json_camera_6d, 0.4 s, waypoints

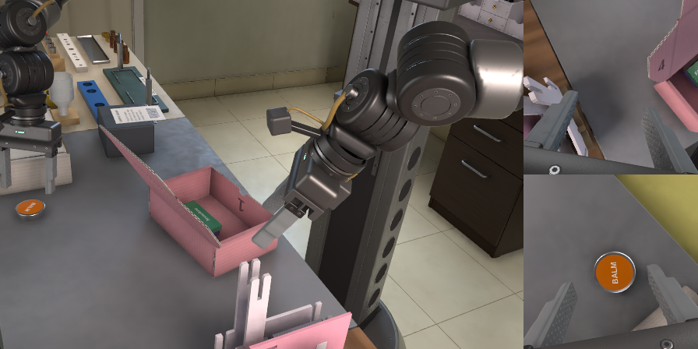R -434 17 1024, -12 93 34, -99 -13 1, 72. L 9 60 721, -59 63 51, 18 -51 84, 66. Base. Camera 668, 10 -84 -53
{"right": {"position": [-0.434, 0.017, 1.024], "rotation": [-0.058, 0.339, -0.939, -0.992, -0.129, 0.015], "gripper": 0.072}, "left": {"position": [0.009, 0.060, 0.721], "rotation": [-0.789, -0.585, -0.189, 0.179, -0.513, 0.840], "gripper": 0.066}, "base": [0.000, 0.000, 0.000]}

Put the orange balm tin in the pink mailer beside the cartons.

{"right": {"position": [-0.440, 0.050, 1.048], "rotation": [-0.057, 0.338, -0.939, -0.991, -0.132, 0.013], "gripper": 0.069}, "left": {"position": [0.009, 0.059, 0.722], "rotation": [-0.789, -0.585, -0.189, 0.179, -0.513, 0.840], "gripper": 0.066}, "base": [0.000, 0.000, 0.000]}
